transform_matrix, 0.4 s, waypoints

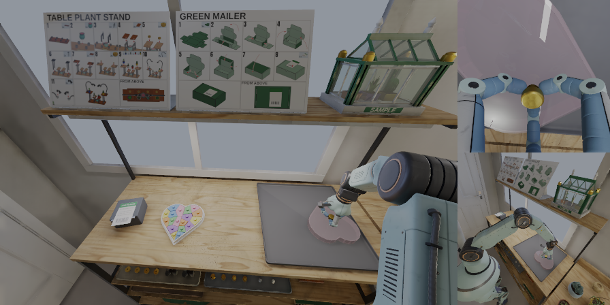R 501 -247 33, 0 0 -100, 92 -39 0, 19, tips 0 -19 132, 15 8 132, -15 8 132. Base. Camera 57 215 722, 81 5 -58, 6 -100 0
matrix: 0.386 0.923 -0.005 0.501 0.923 -0.386 0.000 -0.247 -0.002 -0.004 -1.000 0.033; gripper: 0.019; thumb: 0.000 -0.019 0.132; index: 0.015 0.008 0.132; middle: -0.015 0.008 0.132
base: 0.000 0.000 0.000

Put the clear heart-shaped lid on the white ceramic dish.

matrix: 0.395 0.919 0.001 0.501 0.919 -0.395 -0.006 -0.246 -0.005 0.004 -1.000 0.044; gripper: 0.004; thumb: 0.000 -0.014 0.129; index: 0.006 0.003 0.127; middle: -0.007 0.004 0.127
